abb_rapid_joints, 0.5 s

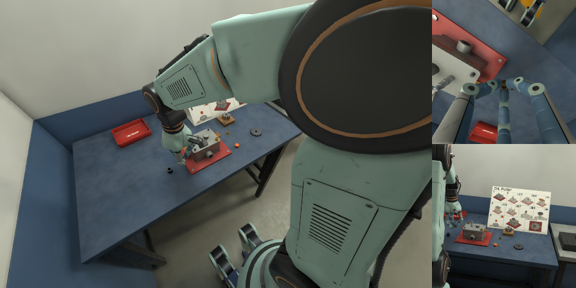R joints -14 2 111 -5 56 -78, 388 87 101, 2 -1 -100, -7 100 -2, 8, tips 0 -12 146, 11 6 146, -10 6 146. Torso joints 157. Camera 47 168 554, 55 -36 -76, -55 -84 0
MoveAbsJ [-13.6,1.8,110.6,-4.6,55.6,-78.3], vmax, fine, tool0;
g_MoveTo 8.3;
Set_thumb [0.0,-12.2,146.4];
Set_index [11.0,5.8,146.0];
Set_middle [-10.0,5.9,146.1];
Set_torso [157.0];

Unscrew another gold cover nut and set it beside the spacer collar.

MoveAbsJ [-17.1,6.1,114.3,-4.8,48.6,-15.6], vmax, fine, tool0;
g_MoveTo 0.0;
Set_thumb [0.0,-3.1,141.8];
Set_index [1.0,-0.3,140.0];
Set_middle [-2.0,0.3,141.7];
